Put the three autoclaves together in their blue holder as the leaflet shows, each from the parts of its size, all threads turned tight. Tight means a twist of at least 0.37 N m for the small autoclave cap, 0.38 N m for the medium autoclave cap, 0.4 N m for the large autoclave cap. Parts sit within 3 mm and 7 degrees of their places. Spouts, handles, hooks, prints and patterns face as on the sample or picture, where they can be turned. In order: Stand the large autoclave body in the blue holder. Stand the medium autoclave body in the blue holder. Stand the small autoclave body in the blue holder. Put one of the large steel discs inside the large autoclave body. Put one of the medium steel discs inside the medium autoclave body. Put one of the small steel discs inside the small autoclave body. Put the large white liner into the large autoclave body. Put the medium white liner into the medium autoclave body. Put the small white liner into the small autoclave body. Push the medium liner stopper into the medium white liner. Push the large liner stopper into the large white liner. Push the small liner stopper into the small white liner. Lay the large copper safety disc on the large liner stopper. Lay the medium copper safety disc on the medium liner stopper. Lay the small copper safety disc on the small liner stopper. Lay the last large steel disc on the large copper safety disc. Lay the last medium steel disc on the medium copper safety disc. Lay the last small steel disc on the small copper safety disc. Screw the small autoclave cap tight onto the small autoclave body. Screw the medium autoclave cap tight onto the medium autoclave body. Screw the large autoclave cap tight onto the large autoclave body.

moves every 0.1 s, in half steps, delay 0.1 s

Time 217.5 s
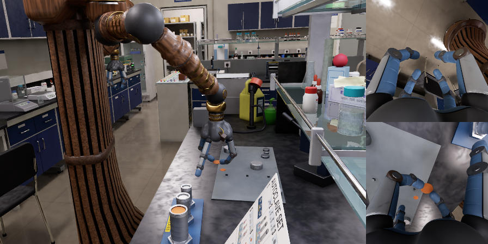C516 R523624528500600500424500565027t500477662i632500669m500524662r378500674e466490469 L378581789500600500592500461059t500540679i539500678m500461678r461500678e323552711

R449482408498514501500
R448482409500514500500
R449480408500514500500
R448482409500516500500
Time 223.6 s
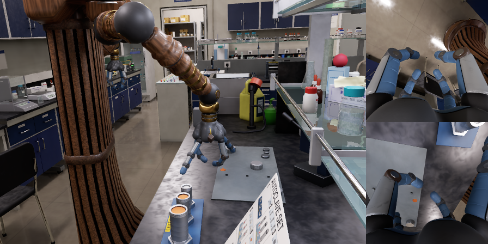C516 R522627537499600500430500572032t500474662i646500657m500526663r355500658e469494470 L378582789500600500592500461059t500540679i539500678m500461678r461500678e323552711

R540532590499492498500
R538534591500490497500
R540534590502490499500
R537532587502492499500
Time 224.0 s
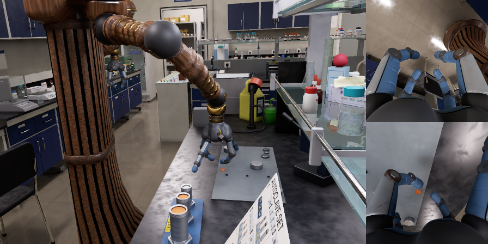C516 R530634555499600500426500567032t500474662i646500657m500526663r354500657e486506481 L378582789500600500592500461059t500540679i539500678m500461678r461500678e323552711

R533532578500492500500e563538555
R525532561499494498500e550530547
R518532541500496497500
R508528521
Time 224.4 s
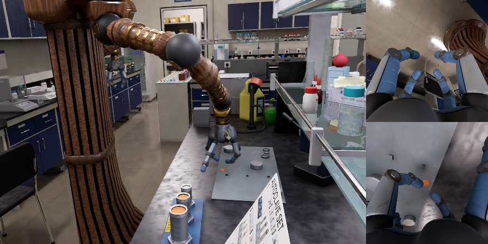C516 R536641569499600500423500564032t500474662i646500657m500526663r354500657e497514491 L378582790500600500592500461059t500540679i539500678m500461678r461500678e323551711

R500520507
hold
hold
hold
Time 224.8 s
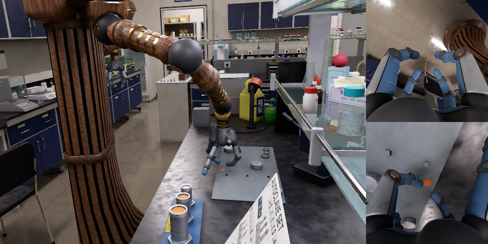C516 R537644570500600500423500564032t500474662i646500657m500526663r354500657e498516493 L378582790500600500592500461059t500540679i539500678m500461678r461500678e323551711

hold
hold
hold
R496500498
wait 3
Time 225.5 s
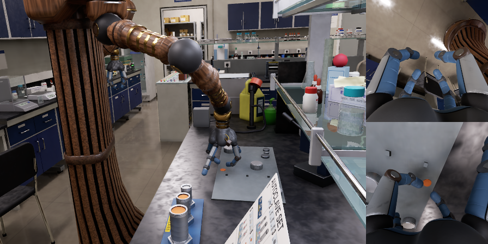C516 R536644570500600500423500564032t500474662i646500657m500526663r354500657e497516492 L378582790500600500592500461059t500540679i539500678m500461678r461500678e323552711

R499498498
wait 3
R497508500
R497518500
R497524500
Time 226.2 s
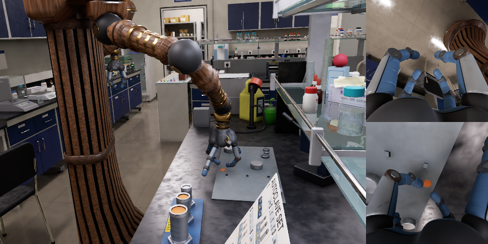C516 R536646569500600500423500564032t500474662i646500657m500526663r354500657e497518493 L378582790500600500592500461059t500540679i539500678m500461678r461500678e323552711

R499524498
R499520498
R497512500
hold
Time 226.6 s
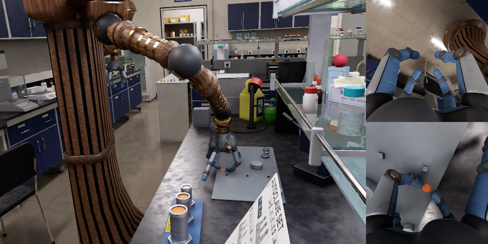C516 R536651569500600500423500564032t500474662i646500657m500526663r354500657e497521494 L378582790500600500592500461059t500540679i539500678m500461678r461500678e323551711

R499500498
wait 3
Rt500504500m500495500
hold
Rt500504500
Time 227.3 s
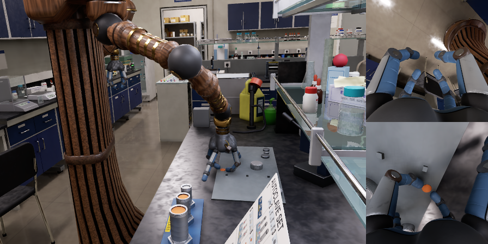C516 R536651569500600500423500564026t500477662i646500657m500523663r354500657e497521494 L378582790500600500592500461059t500540679i539500678m500461678r461500678e323552711

Rt500504500m500495500
Rt500504500m500495500
Rt500504500
Rt500500499m500499500
